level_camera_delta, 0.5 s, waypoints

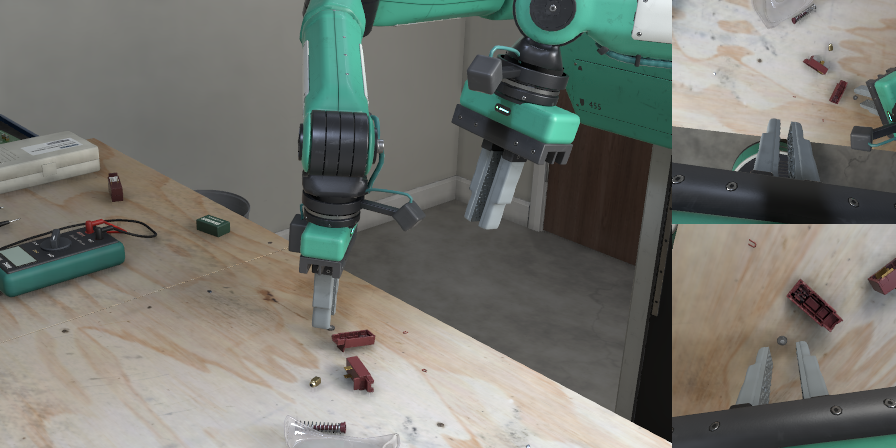R -10 535 982, -7 100 1, -18 0 -98, 24. L 148 358 862, -25 97 -5, -64 -12 76, 9. Camera 1458, 0 40 92, 100 -1 0

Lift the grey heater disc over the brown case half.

R501512501 L500500500500500500501
